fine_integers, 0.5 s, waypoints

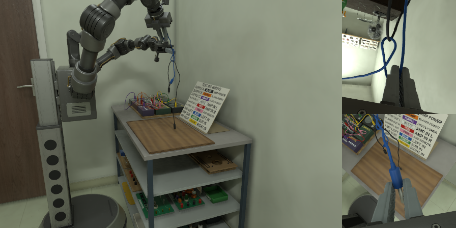R 453 -367 552, 43 48 -77, 74 -67 0, 14. L 593 -138 483, 26 -93 -25, 96 26 0, 3. Base. Camera 39 -1516 501, 35 90 -26, 93 -36 0
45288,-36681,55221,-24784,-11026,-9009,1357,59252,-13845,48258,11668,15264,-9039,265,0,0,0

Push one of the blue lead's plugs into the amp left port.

45274,-36685,55237,-24782,-11021,-9019,21,59220,-13827,48265,11663,15263,-9043,0,-2,-4,1
